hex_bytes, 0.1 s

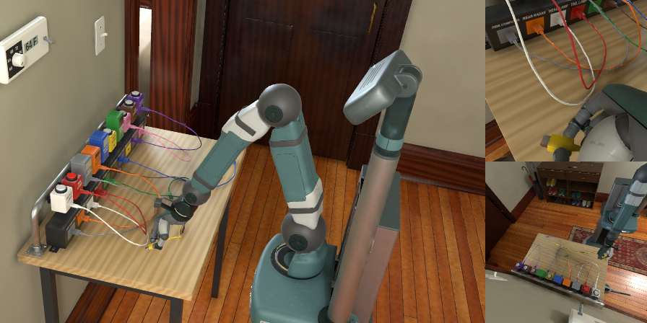R -124 1130 1233, -28 84 -47, -30 39 87, 5, tips 18 32 107, 18 60 108, 6 45 63. Base. Camera 1216, 6 55 83, 99 -11 0

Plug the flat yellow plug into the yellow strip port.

7AC88E6EA7CF82E89BFFF800800800800800800800800800800800800
